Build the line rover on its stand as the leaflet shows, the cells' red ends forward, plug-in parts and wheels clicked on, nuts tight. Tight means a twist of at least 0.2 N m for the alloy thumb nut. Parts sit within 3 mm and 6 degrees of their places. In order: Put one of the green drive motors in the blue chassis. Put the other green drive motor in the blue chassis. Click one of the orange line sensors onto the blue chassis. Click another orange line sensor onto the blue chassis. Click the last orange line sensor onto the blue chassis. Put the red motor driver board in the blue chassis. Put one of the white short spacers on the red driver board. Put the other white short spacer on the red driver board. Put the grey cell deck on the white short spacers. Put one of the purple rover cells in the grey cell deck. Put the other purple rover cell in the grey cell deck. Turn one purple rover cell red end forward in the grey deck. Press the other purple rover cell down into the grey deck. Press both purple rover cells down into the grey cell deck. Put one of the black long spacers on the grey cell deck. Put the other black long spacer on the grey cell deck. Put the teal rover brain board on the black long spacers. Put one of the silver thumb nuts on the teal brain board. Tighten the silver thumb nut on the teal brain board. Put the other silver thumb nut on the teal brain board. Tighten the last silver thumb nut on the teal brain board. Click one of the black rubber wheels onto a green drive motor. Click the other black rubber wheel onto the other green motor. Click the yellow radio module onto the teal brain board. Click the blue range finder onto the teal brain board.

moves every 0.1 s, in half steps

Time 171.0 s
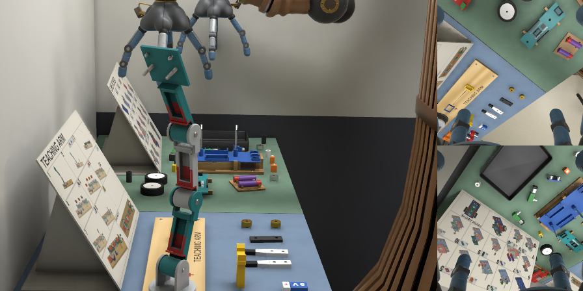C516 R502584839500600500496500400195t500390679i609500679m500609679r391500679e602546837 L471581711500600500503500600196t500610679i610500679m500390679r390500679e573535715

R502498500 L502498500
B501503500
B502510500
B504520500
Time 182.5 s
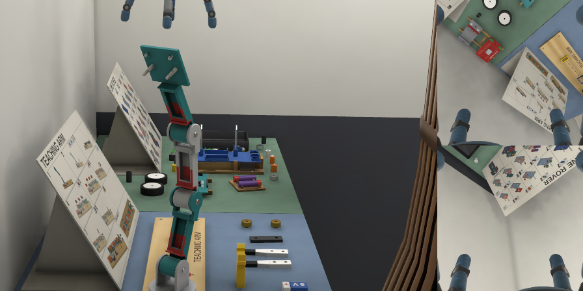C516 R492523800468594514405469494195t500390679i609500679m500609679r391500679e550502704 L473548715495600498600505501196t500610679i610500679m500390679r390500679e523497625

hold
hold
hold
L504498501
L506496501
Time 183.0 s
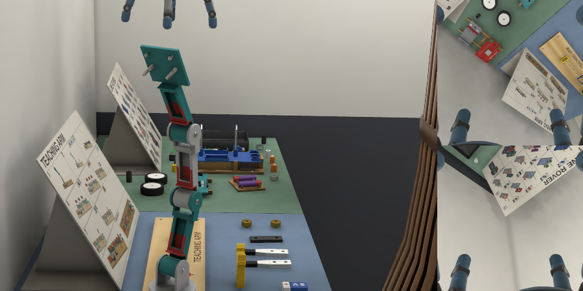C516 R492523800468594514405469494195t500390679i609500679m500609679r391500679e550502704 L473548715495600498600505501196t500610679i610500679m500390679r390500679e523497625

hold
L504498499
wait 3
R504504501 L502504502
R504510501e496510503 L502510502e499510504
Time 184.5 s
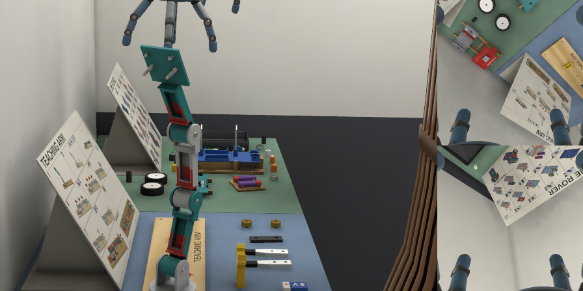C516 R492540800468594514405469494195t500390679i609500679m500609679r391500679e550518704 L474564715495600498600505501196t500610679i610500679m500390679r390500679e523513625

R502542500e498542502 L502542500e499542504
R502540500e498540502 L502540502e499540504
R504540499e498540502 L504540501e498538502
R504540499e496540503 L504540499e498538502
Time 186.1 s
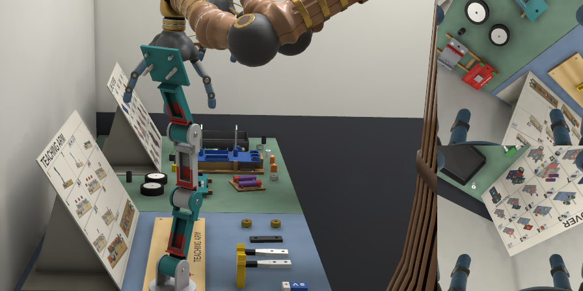C516 R492577800468594514405469494195t500390679i609500679m500609679r391500679e550555704 L474601715495600498600505501196t500610679i610500679m500390679r390500679e523549625

R504540499e496540503 L502538500e499540504
R502540500e496540503 L502540502e499540504
R502540502e496540503 L502540502e498540502
R502540502e496540503 L502540500e498540502
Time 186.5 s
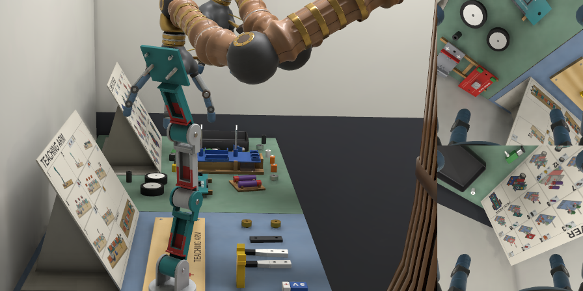C516 R492586800468594514405469494195t500390679i609500679m500609679r391500679e550564704 L474610715495600498600505501196t500610679i610500679m500390679r390500679e523559625

R502542502e498542502 L502542500e498542502
R502540500e498540502 L502540500e498540502
R504540499e498540502 L504540499e498540502
R504540499e498540502 L504538499e498540502
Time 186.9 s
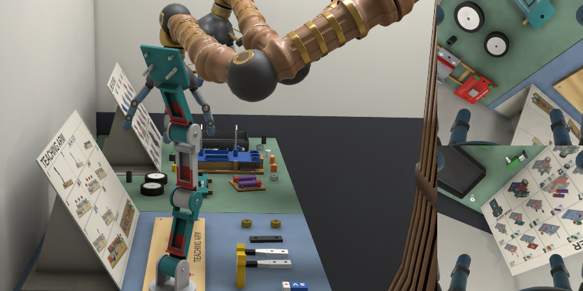C516 R492595800468594514405469494195t500390679i609500679m500609679r391500679e550573704 L474620715495600498600505501196t500610679i610500679m500390679r390500679e523568625

R502542500e498542502 L502540502e499540504
R502540500e496540503 L502540502e499540504
R502538502e496540503 L502540500e498540502
R502538502e496538503 L502538500e498538502
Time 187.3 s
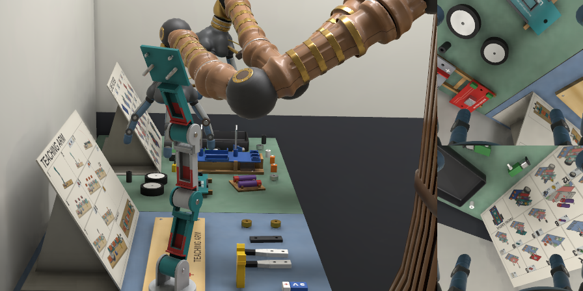C516 R492605800468594514405469494195t500390679i609500679m500609679r391500679e550583704 L474629715495600498600505501196t500610679i610500679m500390679r390500679e523577625

R502536500e496536503 L502534500e498536502
R502528500e492534502 L502528502e496534503
R502520502e492526502 L502522502e496528503
R502516502e495518503 L502514500e496518503
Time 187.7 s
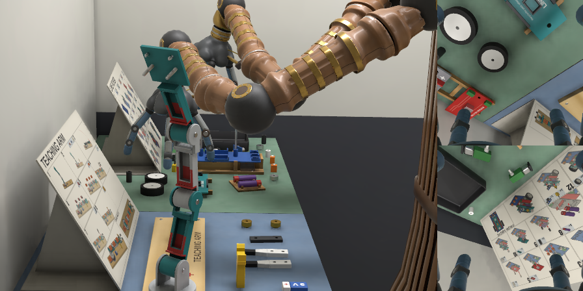C516 R492611800468594514405469494195t500390679i609500679m500609679r391500679e549590704 L474636715495600498600505501196t500610679i610500679m500390679r390500679e523585625

L502506500
hold
hold
hold
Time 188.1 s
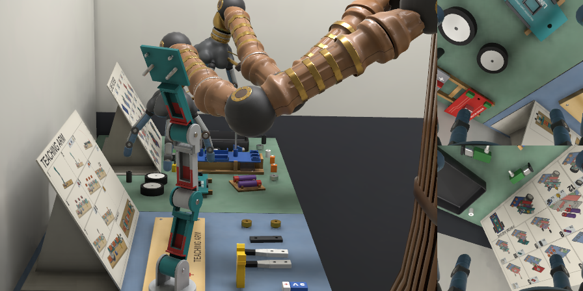C516 R492612800468594514405469494195t500390679i609500679m500609679r391500679e549591704 L474637715495600498600505501196t500610679i610500679m500390679r390500679e523586625

hold
Ri502500499r498500499
Ri511500496r489500496
Ri517500492r483500492
Ri524500487r476500487
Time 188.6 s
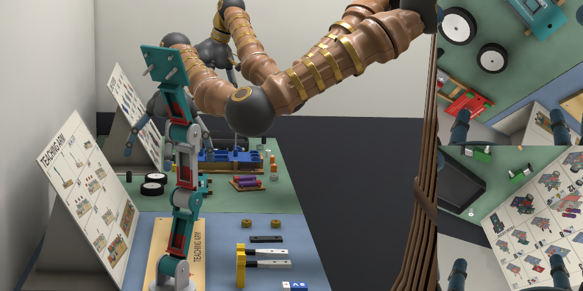C516 R492612800468594514405469494195t500390679i622500674m500609679r378500674e549591704 L474637715495600498600505501196t500610679i610500679m500390679r390500679e523586625

Ri525500484r475500484
Ri519500487r481500487
Ri511500491r489500491
hold
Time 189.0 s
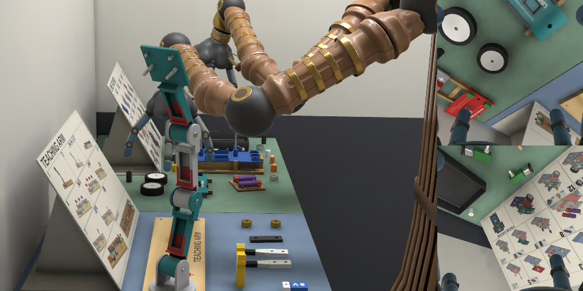C516 R492612800468594514405469494195t500390679i644500659m500609679r356500659e549591704 L474637715495600498600505501196t500610679i610500679m500390679r390500679e523586625

hold
R496510501498502498500t500505500m500495500e493490497
R490518500495502497500t500510500m500490500e487480495
R488522500495502495500t500512500m500489500e484476493
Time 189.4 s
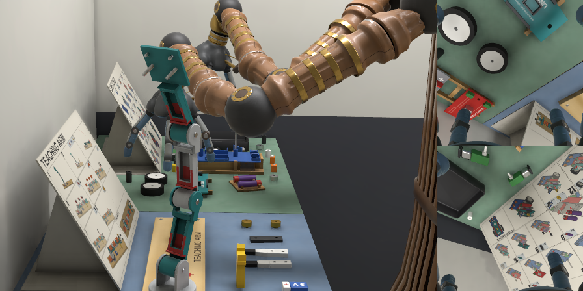C516 R490615800470595512405470495184t500398679i646500657m500602679r354500657e548589703 L474637715495600498600505501196t500610679i610500679m500390679r390500679e523586625

R486520501497504495500t500510500m500489500e487476495
R485520499497504496500t500507500m500489500e489484498
R487520498497502496500t500505500m500489500
R488520500497502496500t500505500m500489500
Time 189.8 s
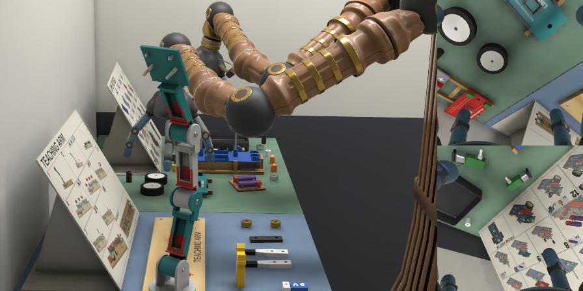C516 R487620800474596510404474498160t500408679i646500657m500588679r354500657e546586703 L474637715495600498600505501196t500610679i610500679m500390679r390500679e523586625

R486520501497504496500t500506500m500489500
R488520500497504496500t500507500m500489500
R488520500495504495500t500508500m500489500
R488520500t500508500m500489500
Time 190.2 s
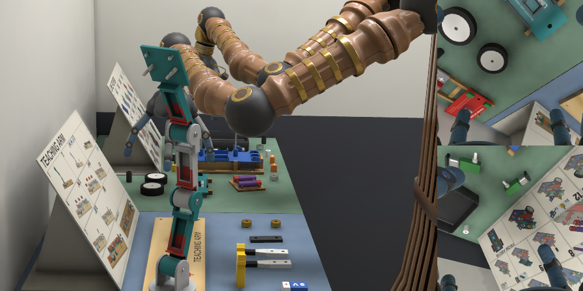C516 R483625800477597508403477502138t500417679i646500657m500575679r354500657e544585705 L474637715495600498600505501196t500610679i610500679m500390679r390500679e523586625

R486522501497502496500t500508500m500489500
R486522501497504496500t500508500m500488500
R486520501497504496500t500508500m500488500
R488520500495502497500t500508500m500488500
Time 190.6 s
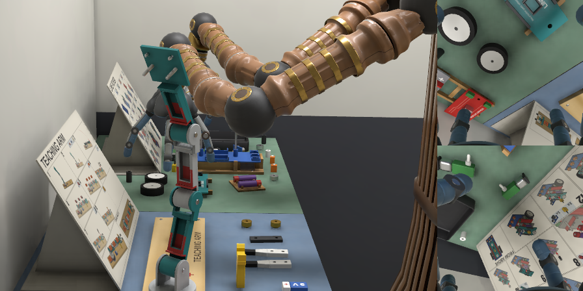C516 R480630800481598506402480505114t500427679i646500657m500561679r354500657e543585707 L474637715495600498600505501196t500610679i610500679m500390679r390500679e523586625

R488520500495502497500t500510500m500488500e486490511
R488520500497504496500t500511500m500487500
R487520498497504496500t500512500m500487500
R488520500497502496500t500512500m500487500
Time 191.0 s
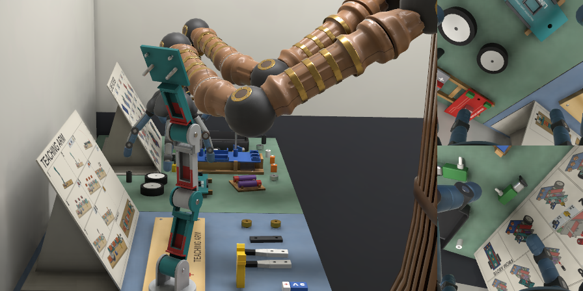C516 R477635800484599504402484508085t500441679i646500657m500546679r354500657e540584709 L474637715495600498600505501196t500610679i610500679m500390679r390500679e523586625

R488520500497502496500t500513500m500487500
R488522500497504496500t500513499m500487499
R490522500497504496500t500513499m500486499
R492520500497502496500t500513500m500488500
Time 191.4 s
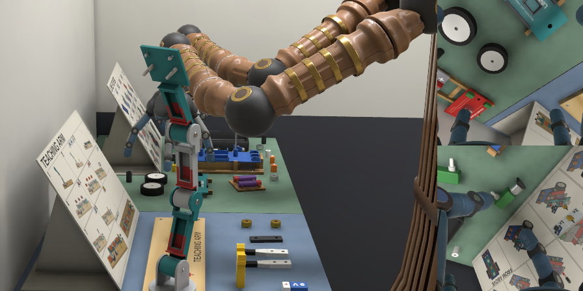C516 R474641800487599502401487511053t500458679i646500657m500530679r354500657e539584712 L474637715495600498600505501196t500610679i610500679m500390679r390500679e523586625

R494518499t500511500m500495500
R496510501t500511500m500496500
R500502500500500500500t500512500
Rt500502499i499500501m500493498r501500501
